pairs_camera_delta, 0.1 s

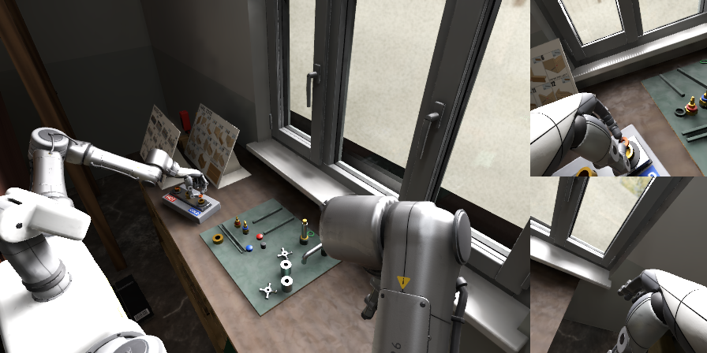R 218 197 513, 5 82 58, 96 -20 20, 104, tips 9 -10 133, 25 112 135, 7 113 135, -11 113 131. L -276 78 1331, 24 89 38, -72 43 -55, 1, tips 18 -39 123, 19 -63 124, 7 -48 71, -11 -46 63. Base. Camera 1690, -5 -82 -57

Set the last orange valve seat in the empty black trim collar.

R: position x=+0 y=+0 z=+0 | L: position x=+0 y=+0 z=+0 rotation rx=+0.0 ry=-0.1 rz=+0.0 grip=-1 thumb thumb_x=+0 thumb_y=-4 thumb_z=-2 index index_x=+1 index_y=+3 index_z=-1 middle middle_x=+0 middle_y=+0 middle_z=+2 ring ring_x=+0 ring_y=+1 ring_z=+1 | base forward=+0 left=+0 turn_left=+0.0
